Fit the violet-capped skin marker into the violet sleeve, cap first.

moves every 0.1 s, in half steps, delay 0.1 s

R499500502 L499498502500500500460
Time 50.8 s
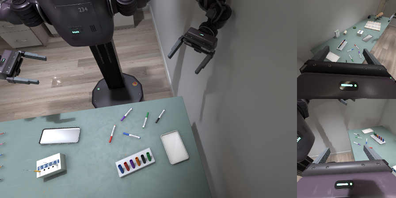C561 R390617351593537507507501400110e286597418 L528605344438537431427507568110e540589468

L486504502501500498460
L467514501504498498460
R498498503 L448528499508496496500
L433544500510496493500
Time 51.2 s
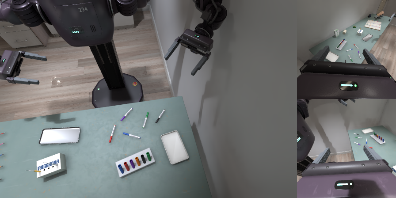C561 R390617351593537507507501400110e286597418 L523608343439539431427507568108e540589469

L424556501513496492460
L424564501516494492460
L429570502516494492460
L430574503513496492473
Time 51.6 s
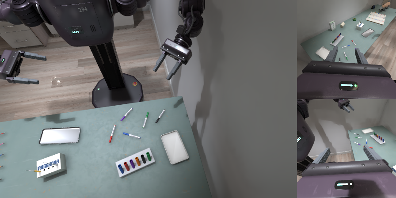C561 R390617351593537507507501400110e286597418 L507621343444550433425504566050e540588468

L432576504513496492500
L435580504512496494500
L439580502510496493500
L441582499509496494500
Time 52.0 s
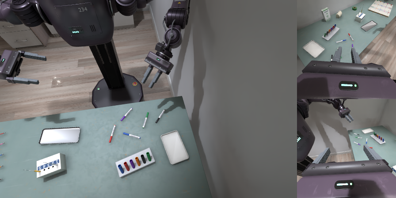C561 R390617351593537507507501400110e286597418 L494636343449558436423502564030e542589463

L444584498508496496500
L448586496508496496500
L450586493505498496500
L456586489504498498500
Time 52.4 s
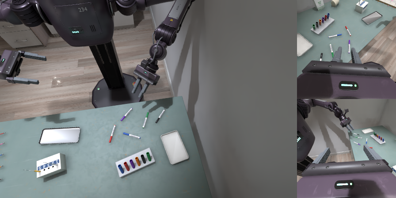C561 R390617351593537507507501400110e286597418 L481658342453564439421500561030e546595451

L464580488502498497500
L472566487
L481548489500500500500
L489530494
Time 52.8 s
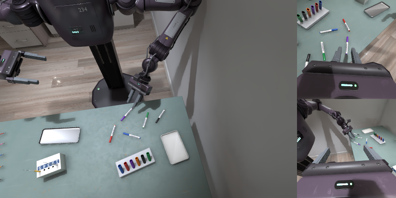C561 R389617351593537507507501400110e286597418 L473674338454566440421500561030e547605440

L497514498
L499504502
L499500502
hold
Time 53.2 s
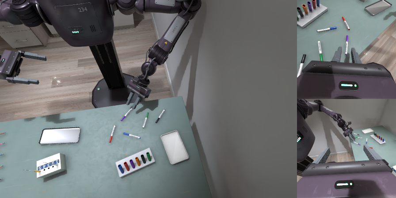C561 R389617351593537507507501400110e286597418 L472677338454566440421500561030e547608437

hold
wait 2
L500496503
hold
hold
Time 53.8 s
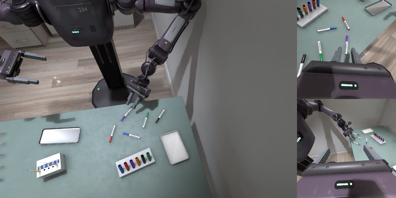C561 R389617351593537507507501400110e286597418 L472677338454566440421500561030e547608437

hold
L498506499
L496516495
L495522494
L493524492500500500489
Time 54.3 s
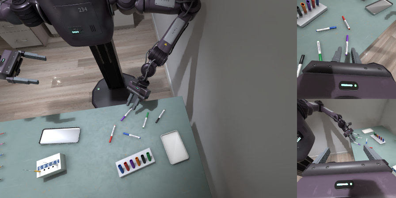C561 R389617351593537507507501400110e286597418 L472679337454566440421500561030e547609436

L495522494e497510480
L495518496
L497510498
L497506500
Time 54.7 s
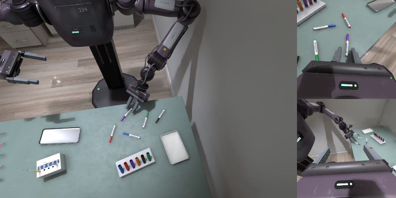C561 R389617351593537507507501400110e286597418 L470684335454566440421500561025e546611433

L500502500
hold
hold
L499498502500500500481
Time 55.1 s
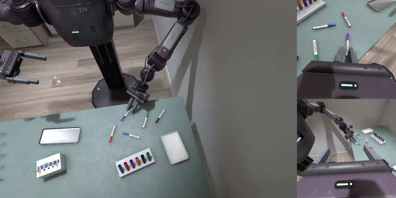C561 R389617351593537507507501400110e286597418 L470685335454566440421500561019e546612432

hold
hold
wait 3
L500480500
L501460496503496502500
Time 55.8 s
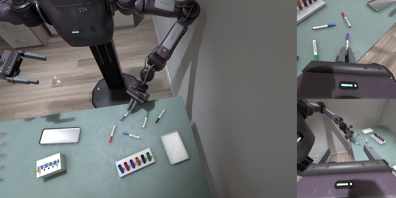C561 R389617351593537507507501400110e286597418 L470685335454566440421500561008e546612432

L500446487512486511500
L498442479520474520500
L495446474527466527500
L493454472532460531500
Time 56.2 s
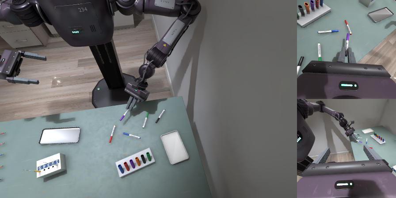C561 R389617351593537507507501400110e286597418 L470674332455567441415488551008e546610431

L493460470533456532500
L491462468533456532500
L491464466532456534500
L493466462532456534500
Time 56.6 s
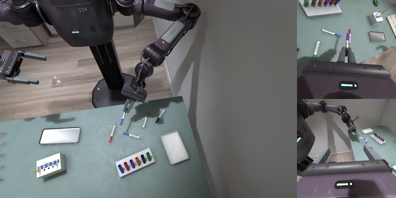C561 R389617351593537507507501400110e286597418 L468665325457570444411458517008e545612423

L494468461533456532500
L495470459533456532500
L497470453532456534500
L498472452534456535500
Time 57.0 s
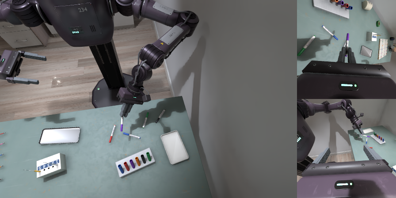C561 R389617351593537507507501400110e286597418 L467658316457573447426438475008e541614412

L502474450533456532500
L505476446533456532500e472496447
L508478442532456534500
L511482438532456534500
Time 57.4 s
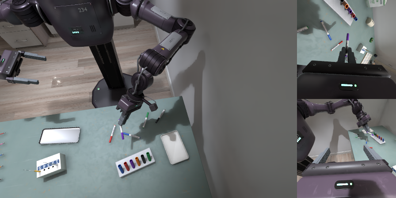C561 R389617351593537507507501400110e286597418 L467653304455575451458434438008e536614401

L515490436532458531500
L518498436529462529500
L518506441521470523500
L518516451514480515500
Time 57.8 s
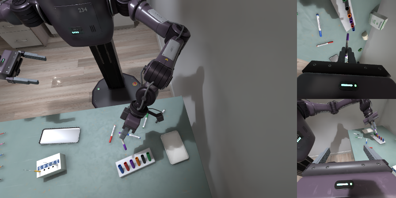C561 R389617351593537507507501400110e286597418 L470651291451574454492444418008e528614390

L512518467505490506500
L509516482
hold
L502502501500500500500
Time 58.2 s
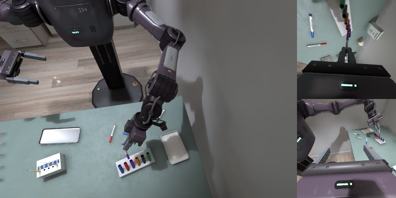C561 R389617351593537507507501400110e286597419 L473655281450574455508452413008e523614385

hold
hold
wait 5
L503502502503500500500
L506506502506500502500
